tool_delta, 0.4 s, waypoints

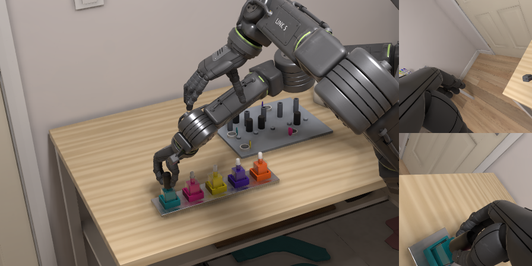R -115 919 1340, 0 100 0, -75 0 66, 13, tips 11 26 104, 20 52 105, 5 51 104, -8 34 48, -18 34 43. L 8 581 1112, 0 100 0, 100 0 2, 81, tips 13 10 103, 18 -89 104, 3 -90 105, -11 -90 102, -24 -88 86. Base. Camera 993, -2 51 86, 100 4 0

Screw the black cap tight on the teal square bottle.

R500499499500499552499t500499500i500501500m500501500r500499501l500500501 L499499500 B500500500
